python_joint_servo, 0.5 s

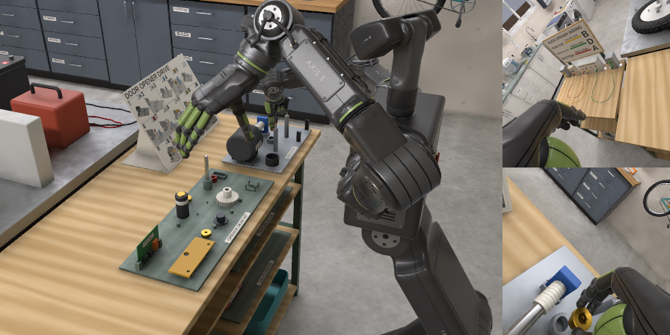R joints 82 63 -89 88 52 -93 104, 503 -486 92, -2 1 -100, 21 -98 -2, 22, tips 15 29 124, 24 65 125, 6 65 125, -10 42 56, -22 42 51. L joints 28 129 19 104 111 -102 54, 271 415 508, 0 1 -100, -77 -64 0, 96, tips 15 12 123, 21 -106 124, 4 -106 125, -13 -107 122, -28 -104 102. Torso joints 448. Base. Camera -101 1146 939, 33 -79 -51, -92 -38 -1
right.servo_j([1.426, 1.106, -1.551, 1.540, 0.901, -1.627, 1.810])
right.gripper.move(0.022)
right.move_thumb(0.015, 0.029, 0.124)
right.move_index(0.024, 0.065, 0.125)
right.move_middle(0.006, 0.065, 0.125)
right.move_ring(-0.010, 0.042, 0.056)
right.move_little(-0.022, 0.042, 0.051)
left.servo_j([0.491, 2.259, 0.338, 1.815, 1.930, -1.781, 0.936])
left.gripper.move(0.096)
left.move_thumb(0.015, 0.012, 0.123)
left.move_index(0.021, -0.106, 0.124)
left.move_middle(0.004, -0.106, 0.125)
left.move_ring(-0.013, -0.107, 0.122)
left.move_little(-0.028, -0.104, 0.102)
torso.move(0.448)
base.move(0.000, 0.000, 0.000)

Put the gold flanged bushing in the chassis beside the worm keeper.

right.servo_j([1.374, 1.094, -1.559, 1.522, 0.876, -1.577, 1.841])
right.gripper.move(0.007)
right.move_thumb(0.016, 0.046, 0.119)
right.move_index(0.023, 0.057, 0.123)
right.move_middle(0.006, 0.058, 0.122)
right.move_little(-0.021, 0.041, 0.052)
